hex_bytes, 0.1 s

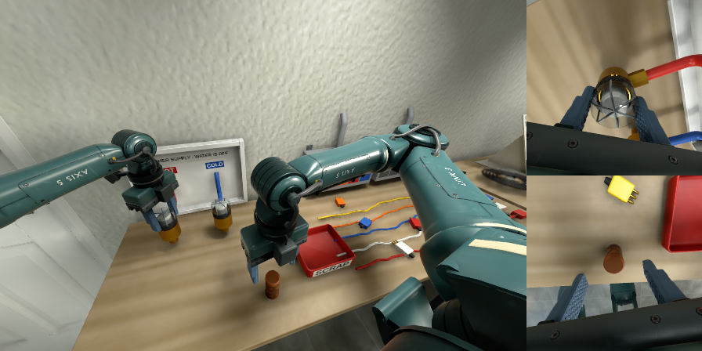R 20 349 207, 0 100 1, 90 -1 44, 75. L -265 350 341, 1 100 0, 30 0 95, 53. Base. Head -27 32. Camera 456, 0 53 85, 100 0 0

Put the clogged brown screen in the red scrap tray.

8008008008008008005268018008007F97E5A949B1800800800800800
